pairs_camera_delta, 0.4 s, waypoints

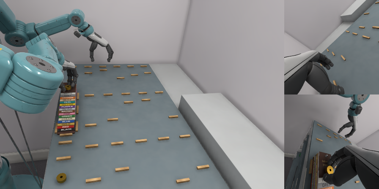R -302 -34 810, -9 85 53, 36 -47 81, 26, tips 15 26 124, 24 67 125, 7 67 125. L -212 -182 1034, -10 85 52, -96 5 -26, 66, tips 15 -7 124, 21 -87 126, 4 -87 125. Base. Camera 512, 10 -85 -52

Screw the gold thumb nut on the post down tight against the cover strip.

R: position x=+2 y=+1 z=-1 rotation rx=+3.4 ry=-33.6 rz=-20.5 grip=+2 thumb thumb_x=+0 thumb_y=-1 thumb_z=+0 index index_x=+0 index_y=+0 index_z=+0 middle middle_x=+0 middle_y=+1 middle_z=+0 | L: position x=+0 y=+0 z=+0 grip=-1 thumb thumb_x=+0 thumb_y=+0 thumb_z=+0 index index_x=+0 index_y=+0 index_z=+0 middle middle_x=+0 middle_y=+0 middle_z=+0 | base forward=+0 left=+0 turn_left=+0.0
